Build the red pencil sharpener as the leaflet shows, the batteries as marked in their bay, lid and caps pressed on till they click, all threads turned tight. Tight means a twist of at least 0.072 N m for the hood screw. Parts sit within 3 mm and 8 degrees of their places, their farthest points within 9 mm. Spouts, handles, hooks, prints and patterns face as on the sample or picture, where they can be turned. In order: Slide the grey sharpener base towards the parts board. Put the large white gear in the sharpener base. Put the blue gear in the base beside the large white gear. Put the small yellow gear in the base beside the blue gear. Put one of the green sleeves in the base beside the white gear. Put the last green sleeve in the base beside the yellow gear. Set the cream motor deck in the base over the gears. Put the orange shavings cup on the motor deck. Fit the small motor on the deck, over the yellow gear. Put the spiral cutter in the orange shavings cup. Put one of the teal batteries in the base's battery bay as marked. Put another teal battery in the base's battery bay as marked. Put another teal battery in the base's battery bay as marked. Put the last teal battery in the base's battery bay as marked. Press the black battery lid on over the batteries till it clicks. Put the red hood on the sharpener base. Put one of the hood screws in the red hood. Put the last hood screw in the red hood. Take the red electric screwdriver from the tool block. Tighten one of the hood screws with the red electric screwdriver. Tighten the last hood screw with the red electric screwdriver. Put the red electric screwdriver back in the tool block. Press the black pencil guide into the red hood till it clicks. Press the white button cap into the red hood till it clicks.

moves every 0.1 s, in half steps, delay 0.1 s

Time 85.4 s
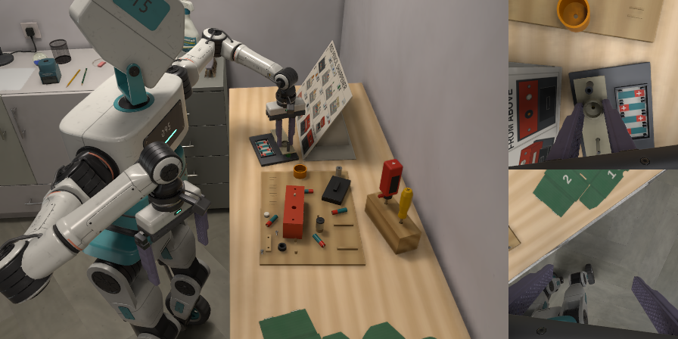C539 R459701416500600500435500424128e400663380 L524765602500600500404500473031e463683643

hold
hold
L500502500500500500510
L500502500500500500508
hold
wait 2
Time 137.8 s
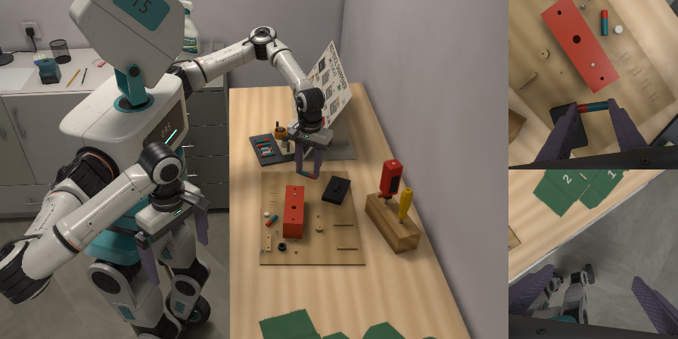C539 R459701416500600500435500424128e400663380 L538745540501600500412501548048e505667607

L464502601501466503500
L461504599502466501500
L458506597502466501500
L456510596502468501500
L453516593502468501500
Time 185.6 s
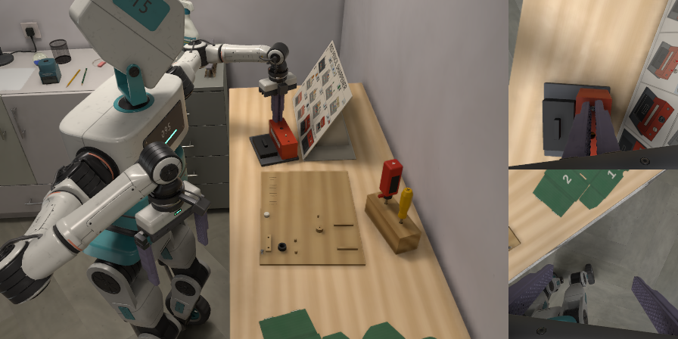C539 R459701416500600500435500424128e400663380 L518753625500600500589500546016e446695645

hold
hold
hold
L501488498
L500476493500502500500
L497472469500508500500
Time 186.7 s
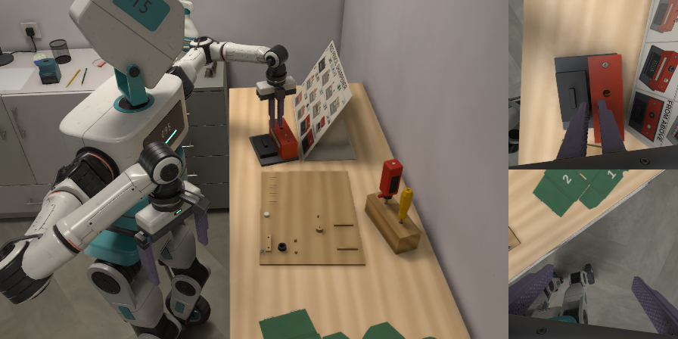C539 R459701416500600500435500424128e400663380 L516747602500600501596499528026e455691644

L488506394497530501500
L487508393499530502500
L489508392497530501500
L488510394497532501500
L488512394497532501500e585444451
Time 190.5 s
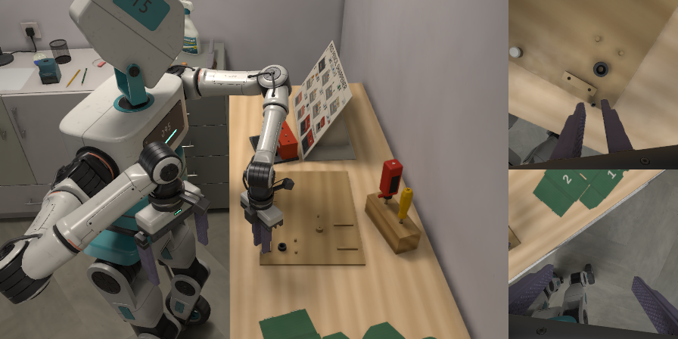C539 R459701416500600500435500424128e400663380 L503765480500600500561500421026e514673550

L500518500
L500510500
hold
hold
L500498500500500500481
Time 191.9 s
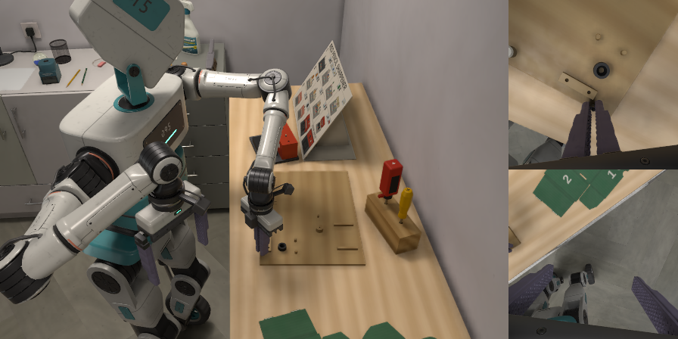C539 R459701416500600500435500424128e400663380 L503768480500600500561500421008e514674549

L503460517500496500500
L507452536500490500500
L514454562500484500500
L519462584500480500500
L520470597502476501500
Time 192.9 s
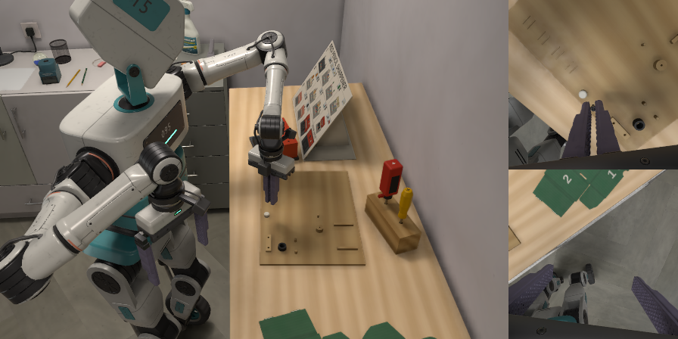C539 R459701416500600500435500424128e400663380 L511751520500600499585500448008e510662593

L522488601502470501500
L522490601503470499500
L522490601503470499500e447510592
L522492601502470501500e442514584
L522494601502470501500
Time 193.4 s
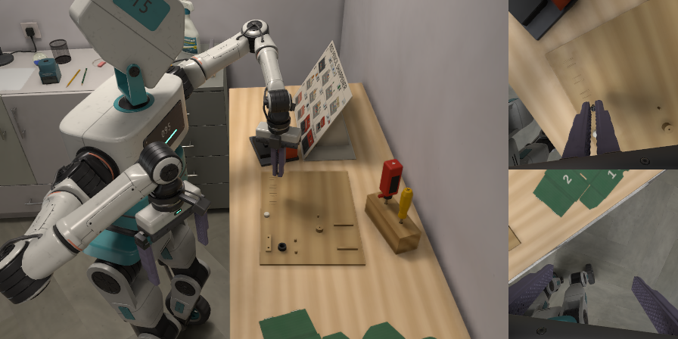C539 R459701416500600500435500424128e400663380 L517748547500600499596500473008e497666619

L522494601503472499500
L521494603503474499500
L521496603500474500500
L522500601500474500500
L523502599503476499500
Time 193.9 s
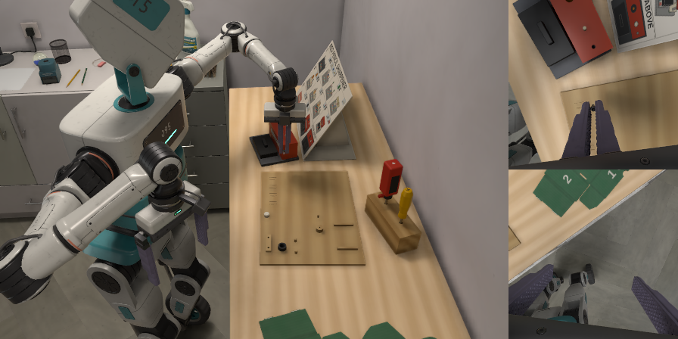C539 R459701416500600500435500424128e400663380 L523747575500600499600500499008e478676636

L522504591503480499500
L517506576503484499500
L511510553503488499500
L508510532
L503508514
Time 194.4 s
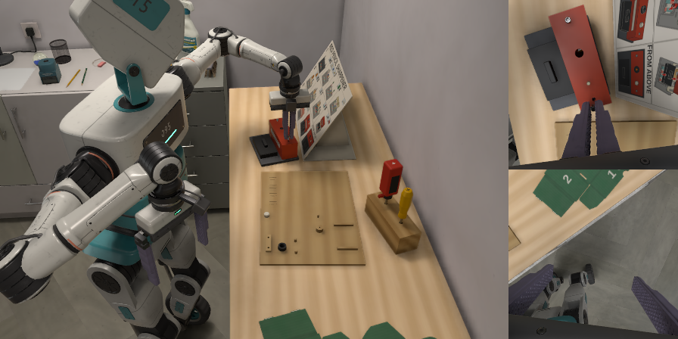C539 R459701416500600500435500424128e400663380 L527749592500600500599500512008e469681640

hold
L500500500
hold
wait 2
L500504500500498500500
L500510500
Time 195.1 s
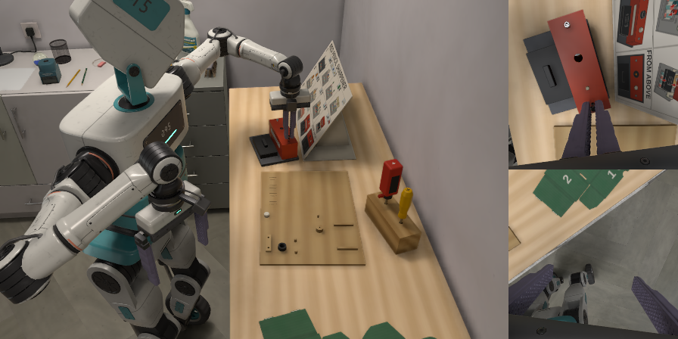C539 R459701416500600500435500424128e400663380 L527750593500600500599500513008e469681641

L500510500
L501508498
L501510498
L500510500
L499510502
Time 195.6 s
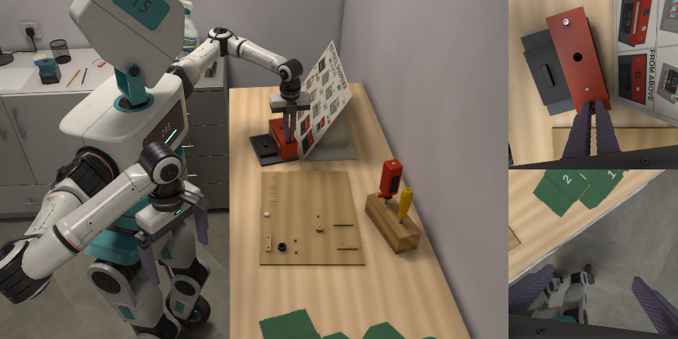C539 R459701416500600500435500424128e400663380 L527752593500600500599500513008e469681641

L498508499
hold
hold
hold
L499502502
L499498502
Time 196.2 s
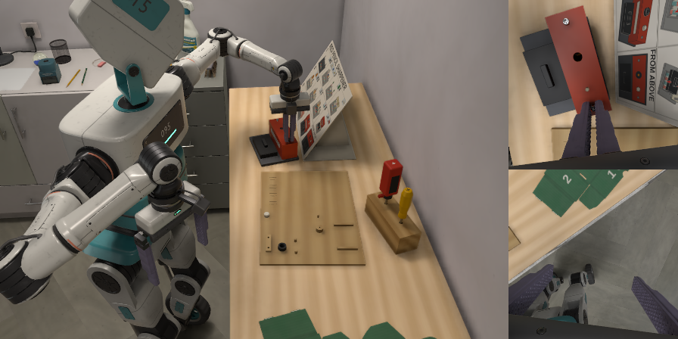C539 R459701416500600500435500424128e400663380 L527752593500600500599500513008e469682641

L500496500
L500496500
L500504500
L500510500
hold
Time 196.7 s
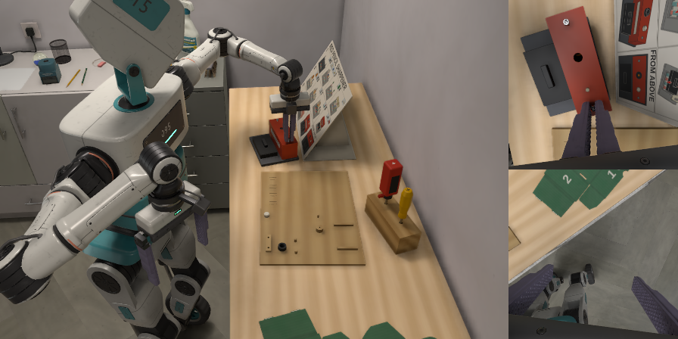C539 R459701416500600500435500424128e400663380 L527753593500600500599500513008e469682641

L500502500
hold
hold
L502500501500500500508
hold
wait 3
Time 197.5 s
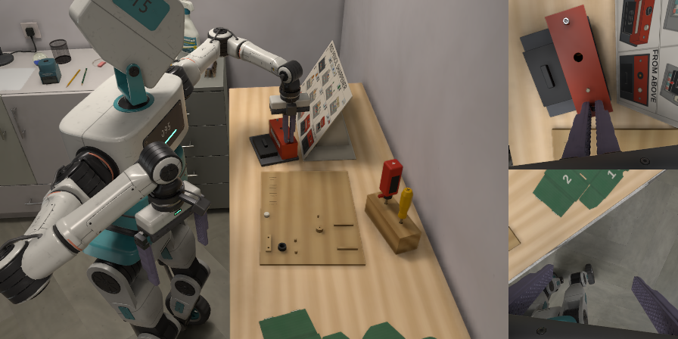C539 R459701416500600500435500424128e400663380 L527753593500600500599500513016e469682641

hold
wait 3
L498488499
L504478498
L529472493
L554476488
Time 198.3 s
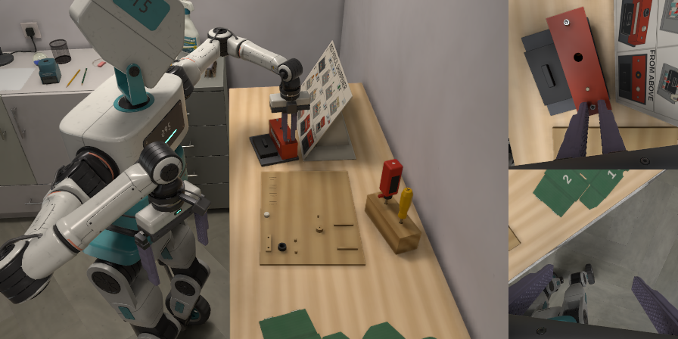C539 R459701416500600500435500424128e400663380 L528750593500600500599500513016e471680640

L567488482e557464468
L570500481e557462464
L554504488
L532504492
L515502495
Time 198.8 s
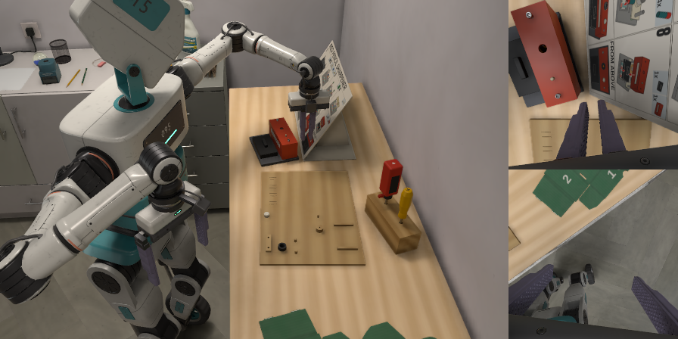C539 R459701416500600500435500424128e400663380 L544748589499600500599501513016e484673632

hold
hold
hold
hold
B500500499
B500500491
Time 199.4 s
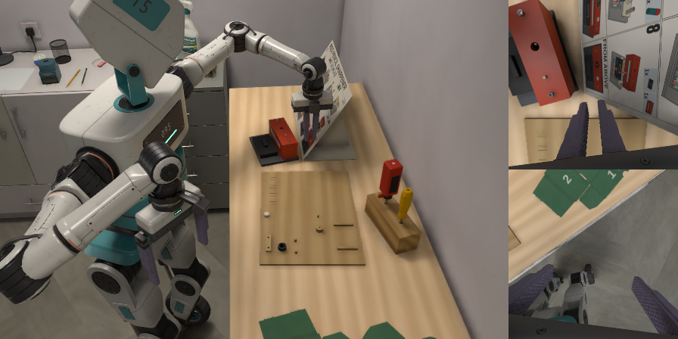C539 R459701416500600500435500424128e400663380 L545748588500600500599500513016e484673632

B500500477
L499500497 B500500460
L500500496 B500500447
R497500498 B500500437
B500500432
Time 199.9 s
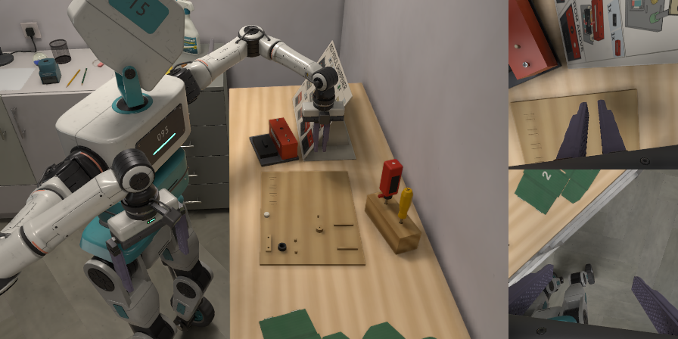C539 R443701409500600500424500435128e379663383 L555749565500600500600500497016e501673618

R498500499 L500500500500502500500 B500500432
B500500436
B500500445
B500500457
R502500500 B500500472
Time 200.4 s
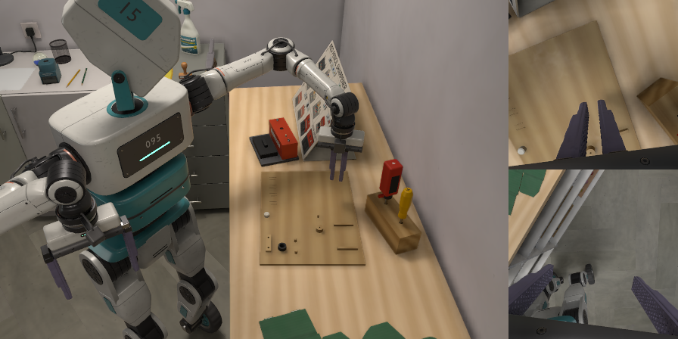C539 R418701403500600500411500454128e349663392 L562749531500600500597500474016e522673594

L500500502
R504500501 L501500504498498500500
L501500504
hold
hold
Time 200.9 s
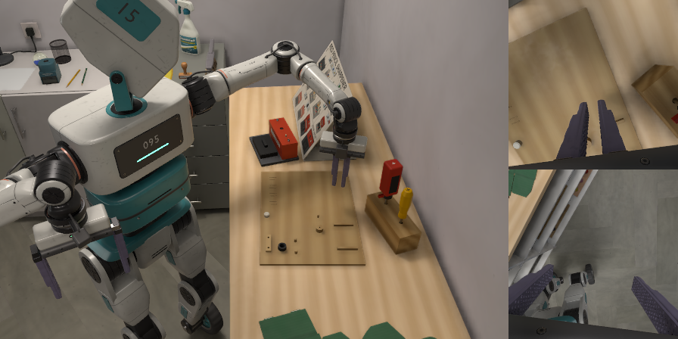C539 R416701403500600500411500455128e348663393 L562749529500600500596500473016e523673593

L502488500500496500500
L506476501500490500500
L522466500500482500500
L539464497500474500540
L555472498500468500540
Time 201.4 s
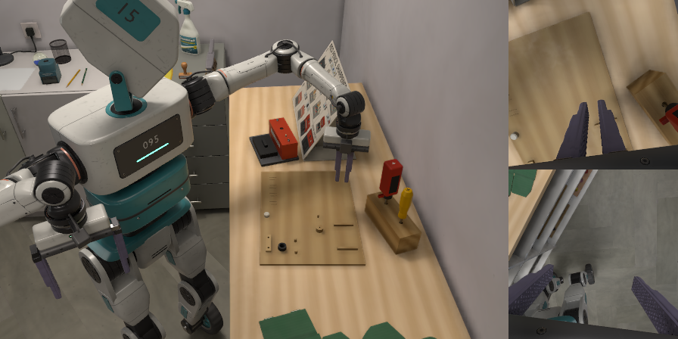C539 R416701403500600500411500455128e348663393 L567742529500600499599500486016e524671591

L563486499502464500540
L567498498502462500540
L568506496500462500524
L565510498500466498500
L559512499500470498500
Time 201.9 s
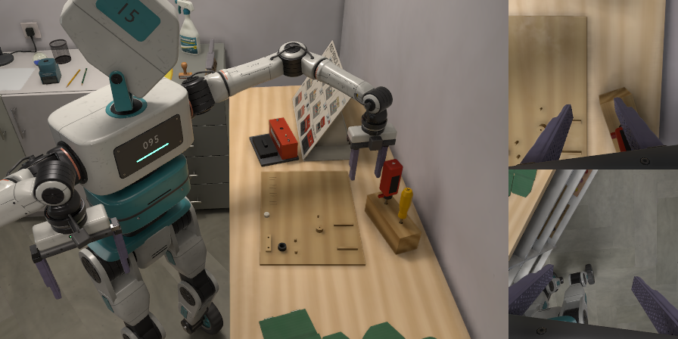C539 R416701403500600500411500455128e348663393 L583741529499600500599501517068e528669581

L547510498500478498500
L533508500500488498500
L516504499
hold
hold
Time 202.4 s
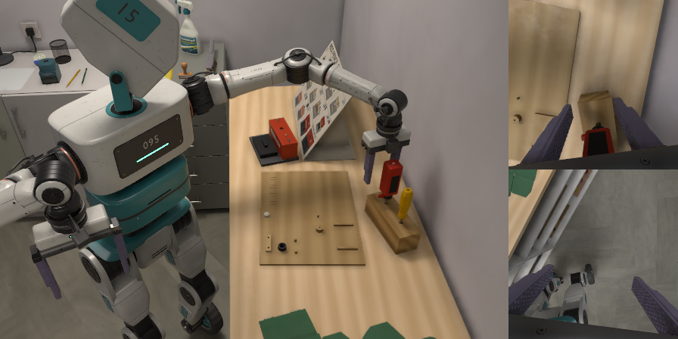C539 R416701403500600500411500455128e348663393 L592743528500600500595500530068e531669572

hold
hold
L503500492500498500500
L507500483
L510500469
L512502459500498500500
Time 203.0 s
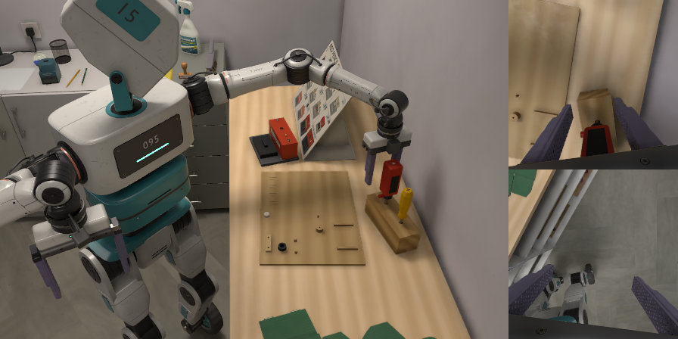C539 R416701403500600500411500455128e348663393 L593743526500600500595500531068e532669568

L514502456
L514500458
L512500468
L508500477500498500500
L504500489
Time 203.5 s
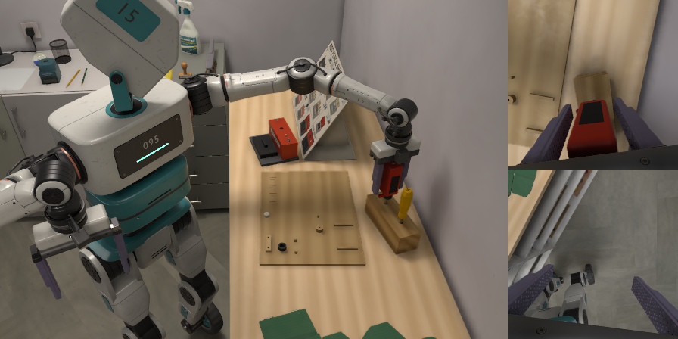C539 R416701403500600500411500455128e348663393 L596743516500600500595500532068e534670557

hold
L500500500
L500500500500500498460
L500500500500500500460
L500500500500500500460
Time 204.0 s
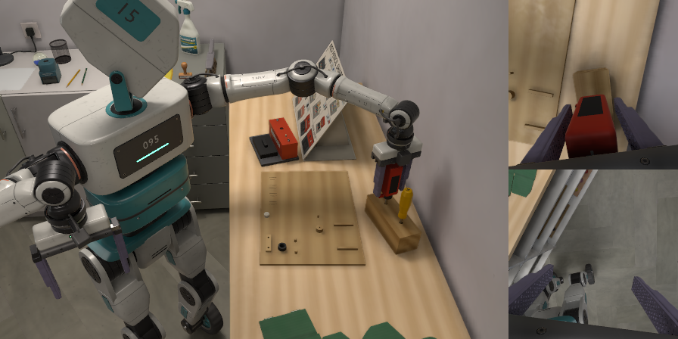C539 R416701403500600500411500455128e348663393 L596743514500600500594500533068e534671555

L500500500
hold
L500500500500500500460
L498500500500500500490
L498500500500500500490
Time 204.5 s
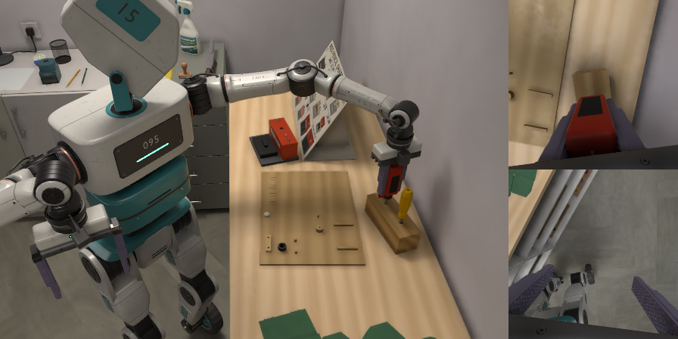C539 R416701403500600500411500455128e348663393 L597743515500600500594500533042e534670556

L500500500500500502490
hold
hold
hold
L498500500
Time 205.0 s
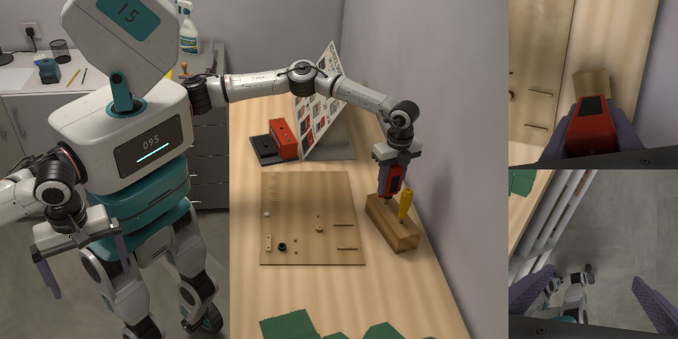C539 R416701403500600500411500455128e348663393 L597743515500600500594500533042e534671555

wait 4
L498488500
L498474500
L500458500
L500448500
L500444500
